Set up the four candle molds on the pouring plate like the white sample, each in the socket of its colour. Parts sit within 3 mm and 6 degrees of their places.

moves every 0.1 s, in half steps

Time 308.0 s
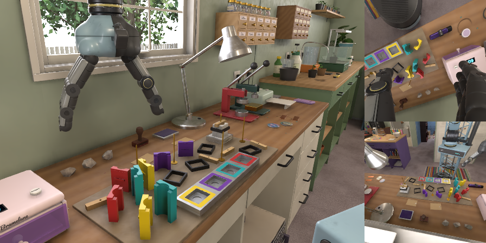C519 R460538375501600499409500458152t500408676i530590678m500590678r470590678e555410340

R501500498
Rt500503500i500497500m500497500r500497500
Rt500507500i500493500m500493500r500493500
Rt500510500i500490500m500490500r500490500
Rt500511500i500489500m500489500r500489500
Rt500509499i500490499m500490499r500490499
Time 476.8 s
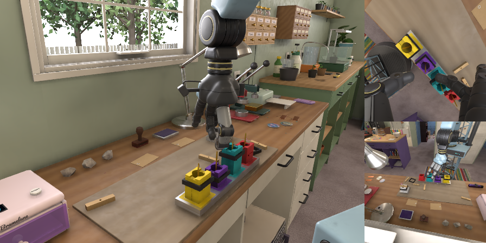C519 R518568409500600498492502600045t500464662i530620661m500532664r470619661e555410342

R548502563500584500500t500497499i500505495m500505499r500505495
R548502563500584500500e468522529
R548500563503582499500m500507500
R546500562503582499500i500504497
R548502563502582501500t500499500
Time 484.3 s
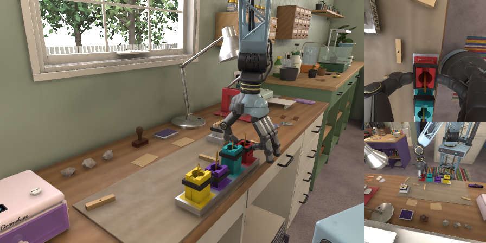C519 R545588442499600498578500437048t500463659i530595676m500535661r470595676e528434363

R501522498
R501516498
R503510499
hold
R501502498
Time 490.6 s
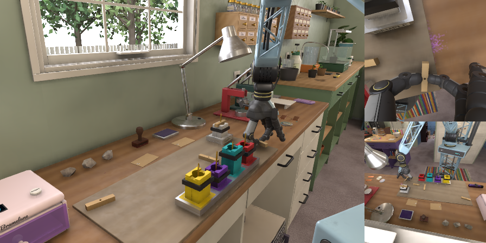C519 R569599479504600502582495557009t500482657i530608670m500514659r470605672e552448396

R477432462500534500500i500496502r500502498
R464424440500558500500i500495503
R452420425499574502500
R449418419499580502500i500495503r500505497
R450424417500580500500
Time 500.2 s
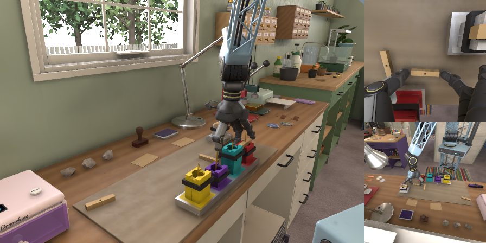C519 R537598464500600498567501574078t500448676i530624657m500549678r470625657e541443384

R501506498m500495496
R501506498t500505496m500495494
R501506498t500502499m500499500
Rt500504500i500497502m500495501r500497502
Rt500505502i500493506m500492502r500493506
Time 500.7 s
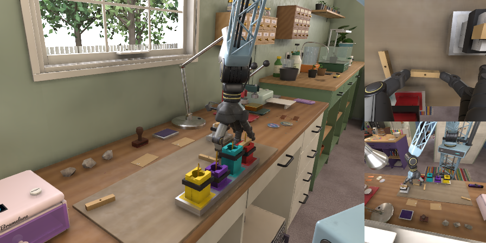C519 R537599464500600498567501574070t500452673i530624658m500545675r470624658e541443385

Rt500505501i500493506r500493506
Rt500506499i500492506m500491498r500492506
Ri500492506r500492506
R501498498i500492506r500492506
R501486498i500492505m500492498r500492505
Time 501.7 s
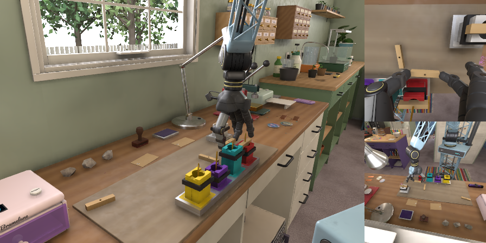C519 R536586457499600499566501575068t500453674i530602673m500544675r470602673e543433375

R491424416500496500500
R488428414
R490436414498496499500
R490450414498494499500
R491468416
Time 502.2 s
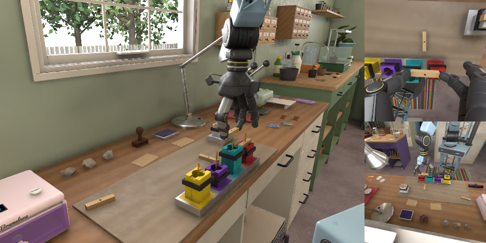C519 R533569436499600499563501578068t500453674i530599674m500544675r470599674e549417354

R491486428498496499500
R495500447
R497506470
R499506487
R500504496
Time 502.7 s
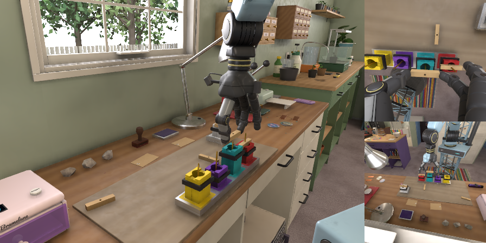C519 R532568425500600499562501579068t500453674i530599674m500544675r470599674e551413347

hold
R501502498
hold
hold
hold
hold
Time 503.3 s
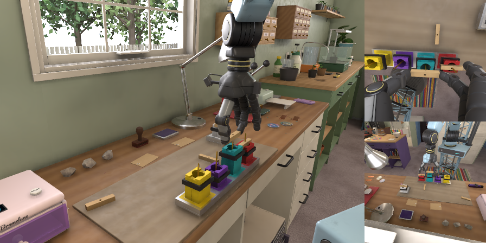C519 R532568425500600498562501579068t500453674i530599674m500544675r470599674e551414347

R503506499500498500500
R503510499
R503512499501498498500
R501512498
R501510498
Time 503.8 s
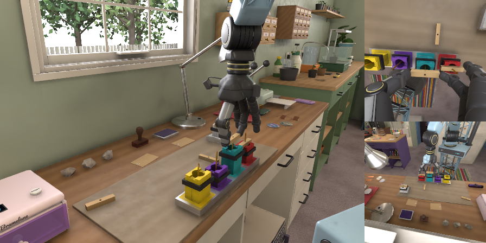C519 R532570425501600499561501579068t500453674i530599674m500544675r470599674e550415349

R501510498
R501508498
R502508497
hold
hold
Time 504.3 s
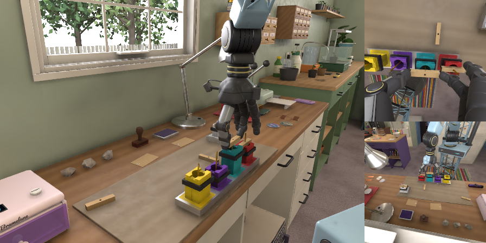C519 R532572425501600499561501579068t500453674i530599674m500544675r470599674e549415350

hold
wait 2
R500508500494500494500
R500514500491500487500
R497516501489500484500
R498512499491500487500
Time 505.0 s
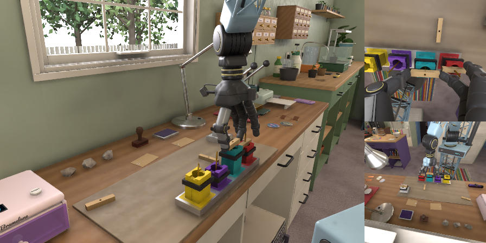C519 R532574425509599493561500579068t500453674i530599674m500544675r470599674e544419352

R501506498495500492500
R500504500498500496500
R498502499
R497502501
R500504500505500508500
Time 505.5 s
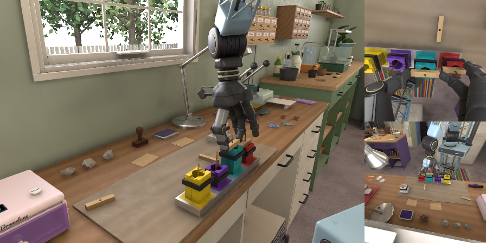C519 R531575425511599491561500579068t500453674i530599674m500544675r470599674e541421353

R502504497509500513500
R507504493512500515500
R506504494512500515500t500504499m500494499
R506502494t500501500m500498500
Rt500500501m500500501
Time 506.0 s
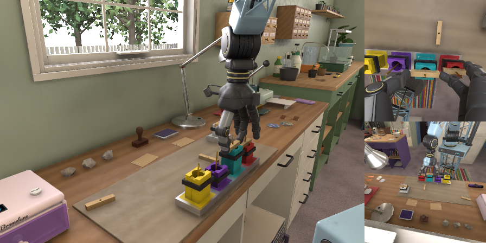C519 R532576425501600499561501579069t500452674i530599674m500544675r470599674e548417352

R501496498502500501500t500499502m500501502
R498496499t500499502
R501494498t500499501m500501502
R501496498t500497501m500503502
Rt500497500i500506497m500504501r500506497
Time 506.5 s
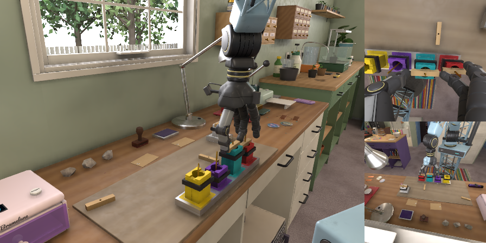C519 R532575425500600499561500579074t500450676i530599674m500547678r470599674e549416351

Rt500497500i500514492r500516491
R501500498i500516490m500502500r500519488
Ri500515490r500517488
Rt500499500i500512491m500501500r500511491
R499492502t500504499i500511492m500496499r500508493
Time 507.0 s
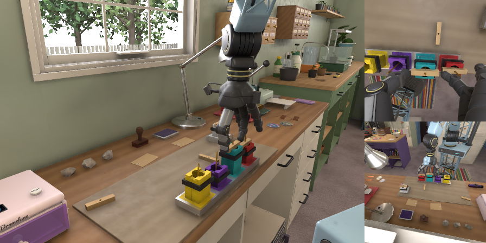C519 R532575425500600499561500579078t500448676i530619661m500550678r470621660e549416351

R495478508t500507494m500493494r500505496
R487474520t500511489m500490489
R479484537501500498500t500512485m500489485
R473506547502498497500t500511486m500490487
R471522550t500509491m500490493
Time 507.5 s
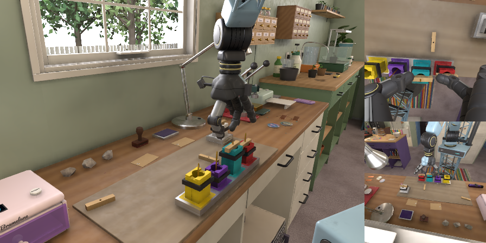C519 R528571432501600500561499580050t500462662i530625657m500535663r470625657e547418352

R471540550503498499500m500490497
R473560551503500499500m500490499
R470574552504500498500t500502500m500494499e441570564
R471580550504498498500t500504502m500495500e442576563
R476576542t500507501m500496500
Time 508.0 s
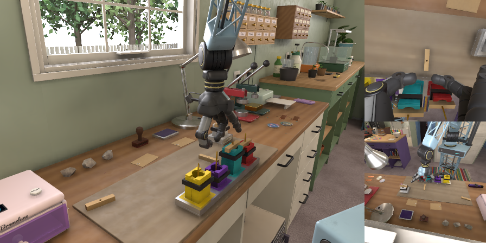C519 R520588446504600501559497580030t500470658i530625657m500523660r470625657e535431365

R484568530504500500500t500505501
R492550516t500504500
R495532504t500504500
R500516500t500504500
R501506498t500500499m500498499r500499501
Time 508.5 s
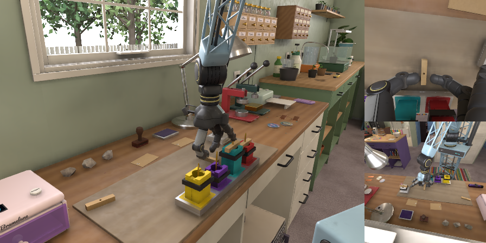C519 R518597449504600503560496580021t500476658i530625657m500520660r470625657e530439372

Rt500501498i500497503m500495498r500495505
Rt500502500i500499500m500499500r500500501
Rt500502500i500499500m500499500r500499501
Ri500502498m500502501r500502498
Rm500502501
Rr500503497
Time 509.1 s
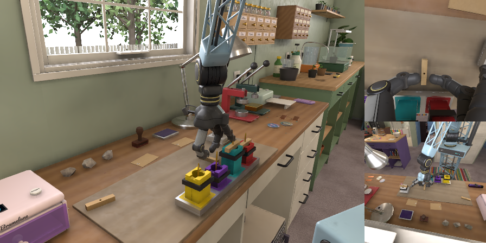C519 R518597449504600503560495580019t500477658i530625657m500519660r470622660e530439372

hold
Rr500504496
R501506498
R501512498
R501520498500498500500
R501524498
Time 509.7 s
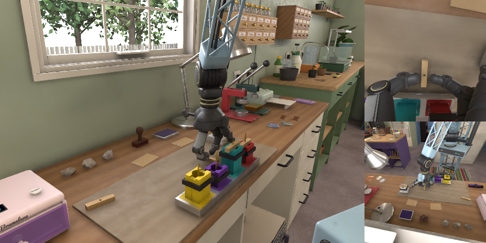C519 R518600449504600503559495581019t500477658i530625657m500520660r470622659e530440373

R502524497
R501518498t500502500m500498500r500503497
R501510498t500505500m500495500
R501506498
Rt500504500m500495500r500503497
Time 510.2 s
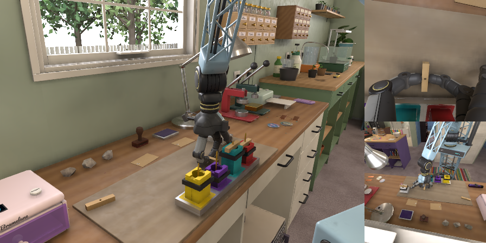C519 R518603449503600503559496581012t500481657i530625657m500516660r470621660e529442374

R501504498t500500501m500498500
Rt500499500i500499501m500497499r500503497
Rt500501499i500493506m500495497r500500499
Rt500503498m500493495r500496503
Ri500493506m500494496r500493505
R503504499t500504499i500492506m500493497r500494504
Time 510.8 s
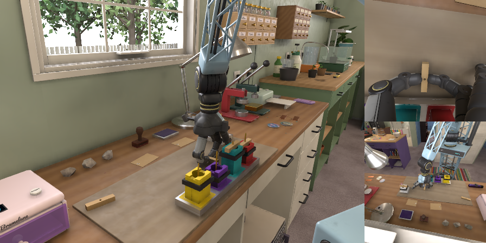C519 R518603449503600503559496581010t500481657i530618663m500514659r470612667e529442375

R503496499i500492506m500494498r500496503
R501486498i500492506r500497502
R500470493499496502500i500492505m500493497
R501452487500488500500t500504499i500492505
R502436471500472500500
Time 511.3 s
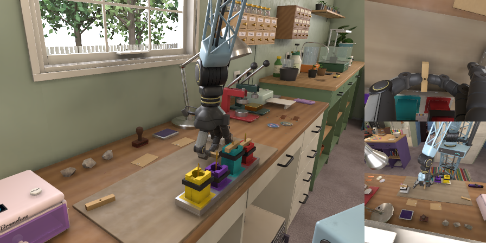C519 R518596448503600503554495584009t500481657i530606671m500514660r470605672e531439372

R499428452500454500500i500493504r500503498
R501424442500440500500
R502424437500434500500
R500428436498434499500i500497501
R502434437498434499500
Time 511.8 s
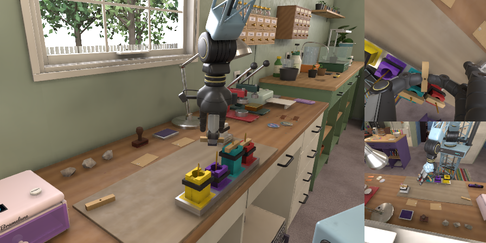C519 R518579435501600505510495599009t500481657i530600674m500514660r470605672e545422358

R502448437498434499500i500497501
R502464437498434499500i500496501
R500482436498436499500
R502498437498436499500
R501506434498434499500
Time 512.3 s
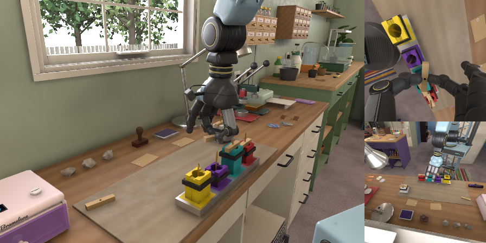C519 R518571418498600505449495586009t500481657i530594676m500514660r470605672e557412350

R502508437500434500500
R501508446500444500500
R501508461500462500500
R500506477498478499500
hold
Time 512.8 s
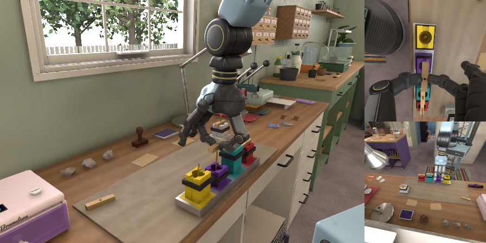C519 R518573408497600504421495562009t500481657i530594676m500514660r470605672e562410347

hold
R501502498
hold
R501502498
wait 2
R500504500498500499500
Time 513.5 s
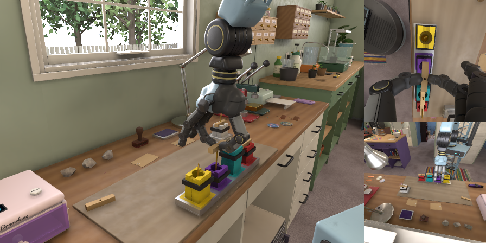C519 R518573408497600503422496562009t500481657i530594676m500514660r470605672e562410348

R500508500497500498500
R500512500
R500512500
R501510498
R501510498
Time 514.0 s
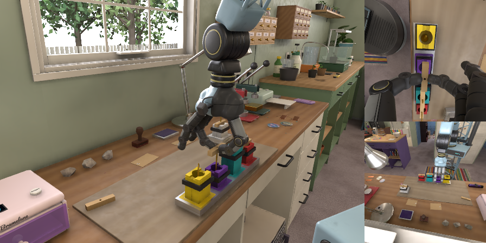C519 R518575408498600502421497562009t500481657i530594676m500514660r470605672e560412350

R501508498t500505497m500493497
R501506498
R501504498
hold
hold
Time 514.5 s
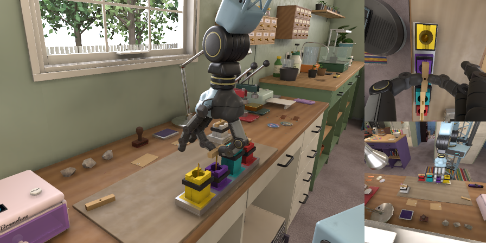C519 R518576408498600502421497562009t500482657i530594676m500514660r470605672e560412351

hold
hold
R503512499501498503500
R504524498502498504500
R504534498502500504500
R502534497
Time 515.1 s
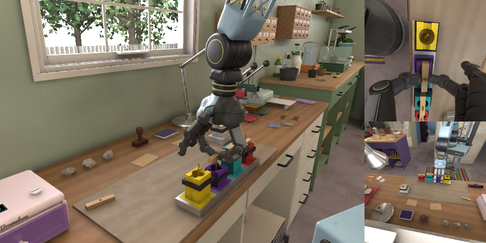C519 R518581408496600503421495561009t500482657i530594676m500514660r470605672e559413353

R501534498
R501532498
R501522498
R502514497
R501506498
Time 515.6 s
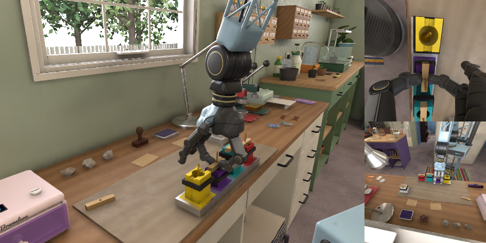C519 R519587408496600503421495561009t500482656i530594676m500514660r470605672e556416358

R501504498
hold
Rt500503499m500494497r500502499
Rt500501500m500498499r500501500
Rt500499500m500501500
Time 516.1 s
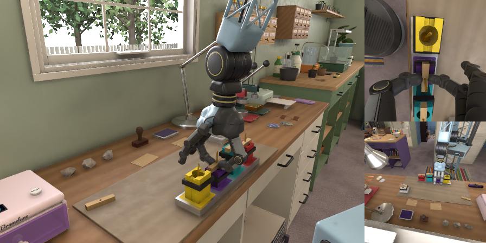C519 R518587408496600503421495561010t500482656i530594676m500515660r470606672e556417358

hold
Rt500498500
Rm500501500
Rt500497501i500502499m500502500r500502499
Rm500503500
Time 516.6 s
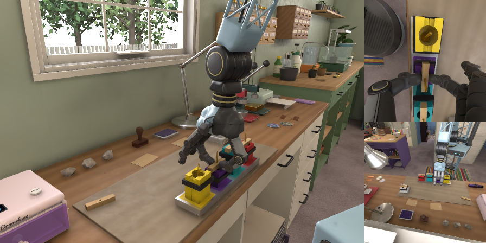C519 R518587408496600503421495561013t500480656i530595676m500517660r470605672e556417358

Rt500497501
R501500498t500497501
R501498498t500497501m500500499
R501494498m500499500
R501492498t500499500i500506498m500501500r500503498
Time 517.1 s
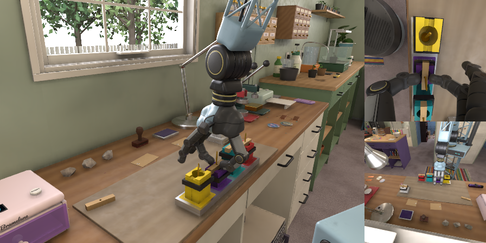C519 R518586408496600503421495561018t500478657i530596675m500518660r470607671e556416358

Rt500501500i500517491m500501500r500510493
Rt500502501i500520488r500513490
Ri500518488r500512491
Rt500501501i500513490r500509492
Ri500509493r500509492
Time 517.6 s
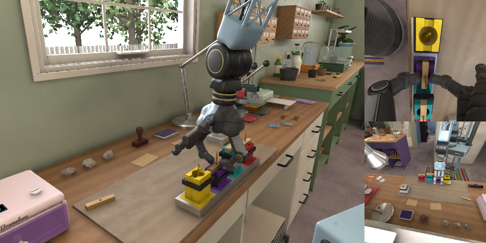C519 R518586408496600503421495561017t500479658i530620661m500519660r470618662e557416357

R501494498t500499500m500501500r500505496
R501484498r500505496
R501468498i500501499r500505496
R501456498
R492448497
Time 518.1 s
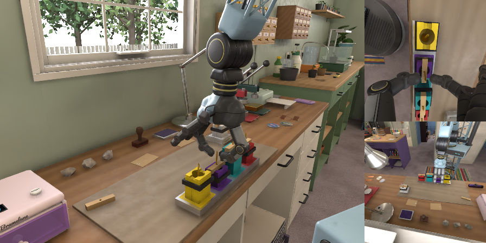C519 R518580408496600503421495561019t500478658i530624657m500520660r470624658e560413353

R478446493500502500500r500501499
R452450486500504500500
R421460476500508500500
R396480470500510500500e443514486
R387502469500510500500
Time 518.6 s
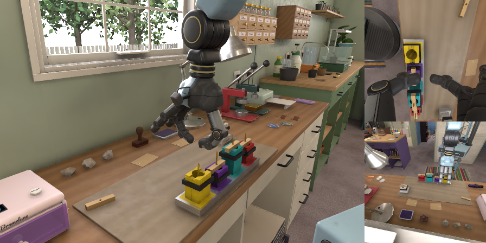C519 R504569404496600503424495565019t500478658i530624657m500520660r470625657e557410345

R387524469500510500500
R389538470500510500500
R389552470500510500500
R389558470499510502500
R389564470501510503500
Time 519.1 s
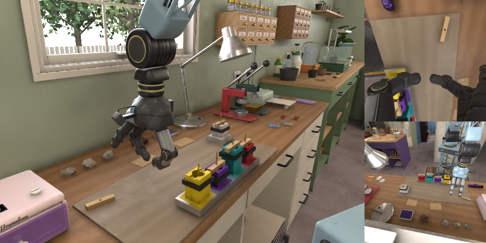C519 R476579397498600503431496572019t500478658i530624657m500520660r470625657e536420345

R390564469501510503500
R390562469502510501500
R389556470501510503500
R404548476501510503500
R433540482
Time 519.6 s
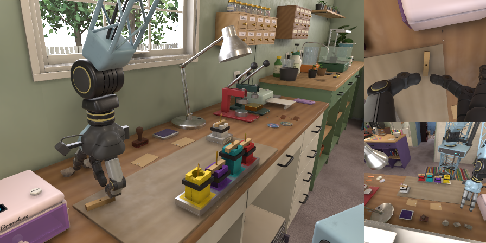C519 R448593390498600503437496578019t500478658i530624657m500520660r470625657e515436344

R464528489502504501500
R487516494
R498508499
hold
hold
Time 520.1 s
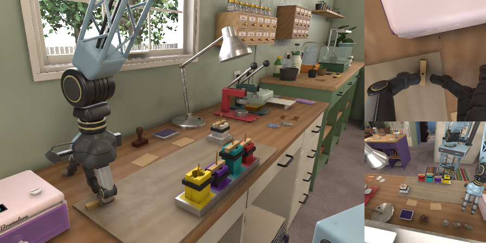C519 R444597389498600504439496579019t500478658i530624657m500520660r470625657e510440344

hold
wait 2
R505506496
R506514494501500503500
R506522494
R504524498
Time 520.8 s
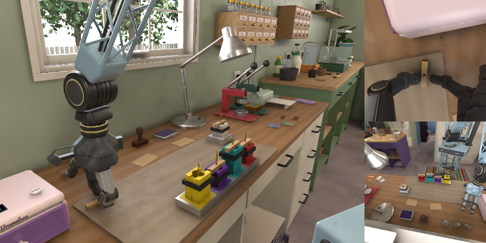C519 R444600388497600504439495579019t500478658i530624657m500520660r470625657e510441344

R501522498
R501518498t500501500m500498500
R501510498t500505500m500495500
R501506498
R500506500m500495500
